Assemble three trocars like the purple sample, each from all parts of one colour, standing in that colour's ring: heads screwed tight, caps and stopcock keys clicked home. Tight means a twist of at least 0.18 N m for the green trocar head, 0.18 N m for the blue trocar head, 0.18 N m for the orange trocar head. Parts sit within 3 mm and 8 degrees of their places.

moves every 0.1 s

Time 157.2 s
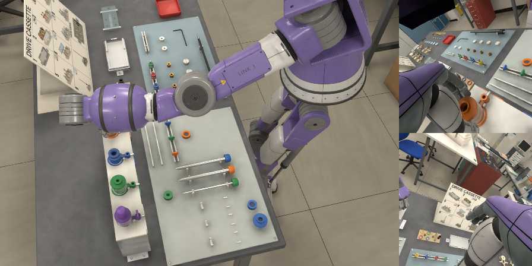C556 R486667487500600500401500511096t515488623i521606624m504606625r487607622e511629559 L437747426500600500479499402048t515485625i524422626m506422625r490458558e499689407

Lr500501506
L500500500500495500500i499500500r500501505
L499500500500481500500r500501504
L500500499500468500500
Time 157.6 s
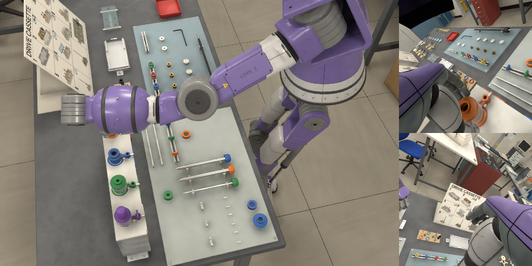C556 R486667487500600500401500511096t515488623i521606624m504606625r487607622e511629559 L437747427500600499484499401049t515485625i524421626m506421625r490459564e502693404

L501500499501459500500
L501500500501452500500
L501500500500448500500
L500500501500447501500
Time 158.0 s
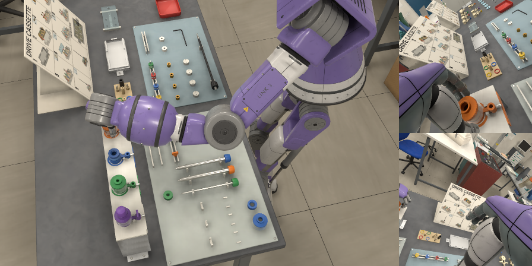C556 R486667487500600500401500511096t515488623i521606624m504606625r487607622e511629559 L437747426501600499552498414049t515485625i523421626m506421625r490460566e518706393

L500500501501447501500
L500501501501446501500
L500500501500447501500
L500500501500447500500
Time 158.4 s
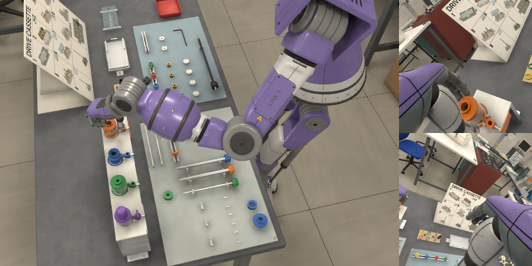C556 R486667487500600500401500511096t515488623i521606624m504606625r487607622e511629559 L437747426500600500596500472049t515485625i523421626m506421625r490460566e528714394

L500500501500445500500
L500501500500446500500
L500501500499446500500
L500501501499445499500
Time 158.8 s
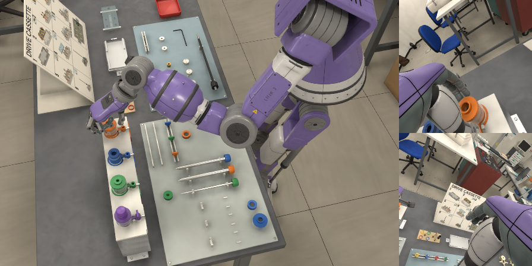C556 R486667487500600500401500511096t515488623i521606624m504606625r487607622e511629559 L437747426499600501589500546049t515485625i523421626m506421625r490460566e526720409

L500500501499446499500
L500500501499447499500
L500500501499447499500
L500500502499446499500
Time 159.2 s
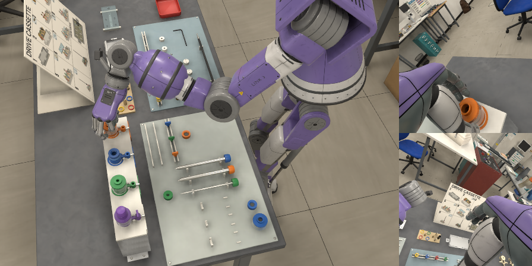C556 R486667487500600500401500511096t515488623i521606624m504606625r487607622e511629559 L437747426499600501533500595049t515485625i523421626m506421625r490460566e516717428

L501500503499458499500
L501500503499478498500
hold
L501500500500499499500
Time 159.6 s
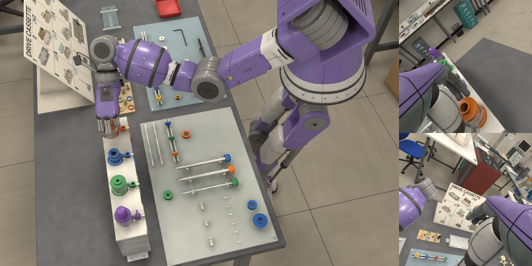C556 R486667487500600500401500511096t515488623i521606624m504606625r487607622e511629559 L437747427500600500495500600049t515485625i523421626m506421625r490460566e509710436

hold
hold
Lt500495500i500505500m500505500
hold
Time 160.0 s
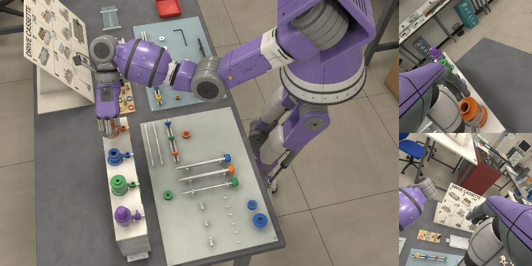C556 R486667487500600500401500511096t515488623i521606624m504606625r487607622e511629559 L437747427500600500495500600047t515484625i523422626m506423625r490460566e509709436

Lt500495500i500505500m500505500
Lt500495500i500506500m500505500
Li500506500m500505500
Lt500501500i500503500m500505500
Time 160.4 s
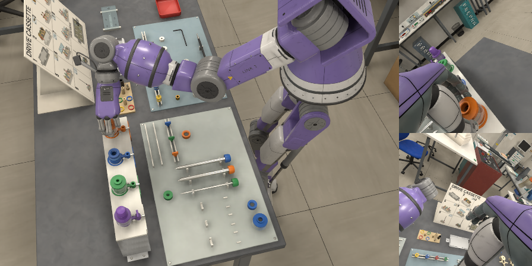C556 R486667487500600500401500511096t515488623i521606624m504606625r487607622e511629559 L437747427500600500495500600036t515480625i524429626m506429626r490460566e509709436

Lt500495499i500503499m500501499
Lt501486497i500506498m500504498r500500498
Lt502477494i499509497m500507497r500500497
Lt502477494i499511497m500509497
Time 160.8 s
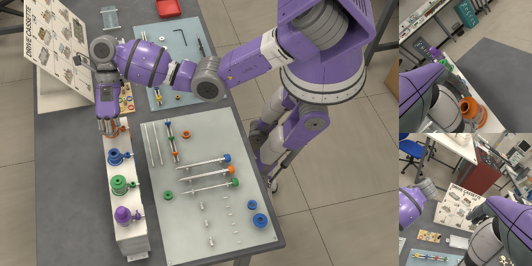C556 R486667487500600500401500511096t515488623i521606624m504606625r487607622e511629559 L437747427500600500495500600034t515478624i524429625m506430625r490460564e509709436

L500500500500512500500m500510497r500500497
L499500500500532500500i498512498r500500497e519521476
L500500499500547500500
L500500499500553500500r500500497
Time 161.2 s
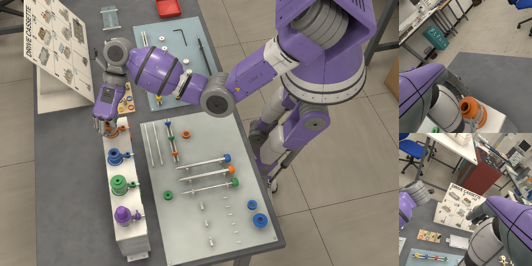C556 R486667487500600500401500511096t515488623i521606624m504606625r487607622e511630559 L437747427500600500541500591033t515478624i524430626m506430625r490460560e515716429

L500500500500554500500
L500500500500554500500r500499497
L500500500501556500500e522502450
L500500500501555500500
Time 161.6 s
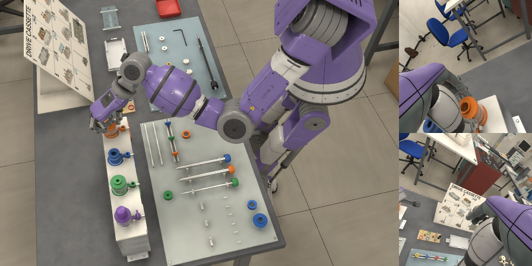C556 R486667487500600500401500511096t515488623i521606624m504606625r487607622e511630559 L437747427501600499589500546033t515478624i524430626m506430625r490459557e526721411

L500500500501554500500r500499499
L500500500501555500500
L500500500501554500500
L500500500501554500500
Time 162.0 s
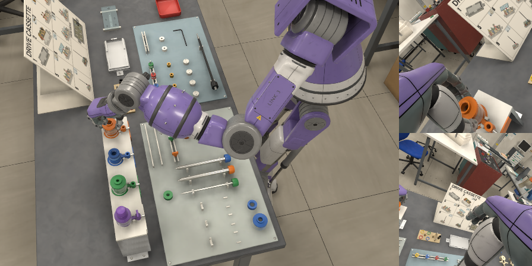C556 R486667487500600500401500511096t515488623i521606624m504606625r487607622e511629559 L437747427500600498593499463033t515478624i524430626m506430625r490458556e528715395

L500500500501554499500
L500500500502554499500
L500500500502554499500
L500500500501554500500
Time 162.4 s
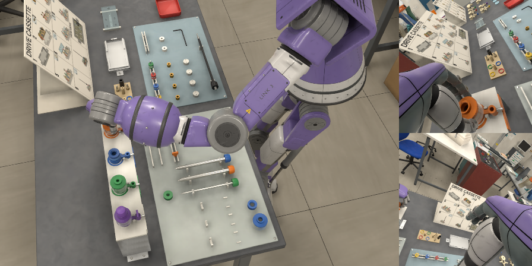C556 R486667487500600500401500511096t515488623i521606624m504606625r487607622e511629559 L437748427500600499542499409033t515478624i524430626m506430625r490458556e518705392

L500500500501551500500
L500500500500545500500
L500500500500540500500
L500499500499528500500
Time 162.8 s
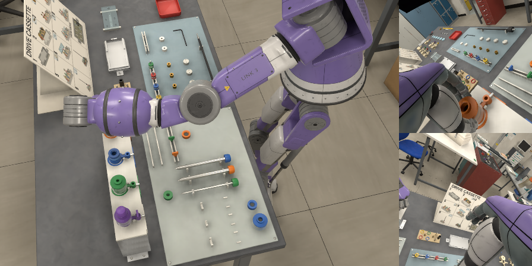C556 R486667487500600500401500511096t515488623i521606624m504606625r487607622e511629559 L437748427500600501482501402033t515478624i524430626m506430625r490458556e502692404

L500499500499514500500
hold
hold
L500500500500500500500
